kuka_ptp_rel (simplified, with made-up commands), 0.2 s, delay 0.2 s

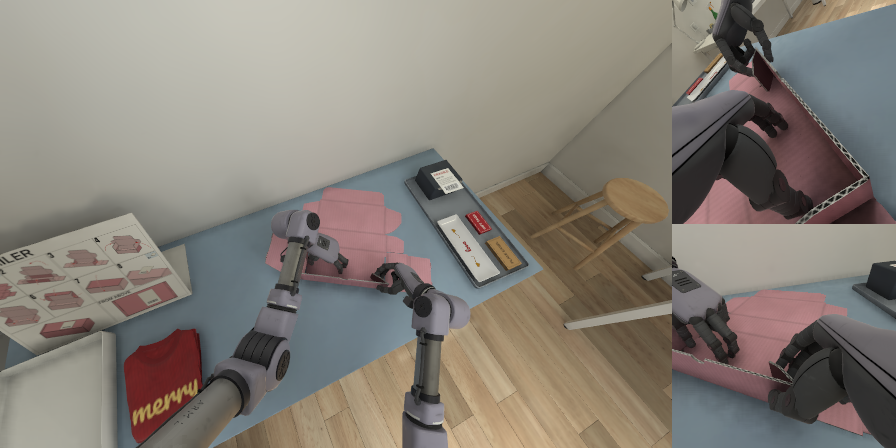R joints -2 -8 107 29 -69 5, 471 -91 52, -4 62 -78, 100 7 0, 20, tips 15 29 123, 22 68 125, 5 60 123, -11 40 63, -27 38 57. L joints 27 -11 71 27 -99 -84, 511 82 18, -4 1 -100, 7 100 1, 83, tips 15 2 124, 25 -96 125, 5 -96 124, -11 -40 66, -27 -38 59. Torso joints 578. Base. Camera 227 10 795, 49 7 -87, 14 -99 0

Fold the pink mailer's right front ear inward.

R: PTP_REL {A1 -0.28, A2 -0.01, A3 0.32, A4 0.01, A5 -0.05, A6 -0.02}
R: GRIP(3.6)
R: SET_thumb({thumb_x 0.3, thumb_y 4.2, thumb_z -0.6})
R: SET_index({index_x -0.2, index_y -1.2, index_z 0.0})
R: SET_middle({middle_x 0.0, middle_y -2.6, middle_z -1.1})
R: SET_ring({ring_x 0.0, ring_y 0.5, ring_z -1.6})
R: SET_little({little_x 0.0, little_y 0.0, little_z -1.0})
L: GRIP(90.6)
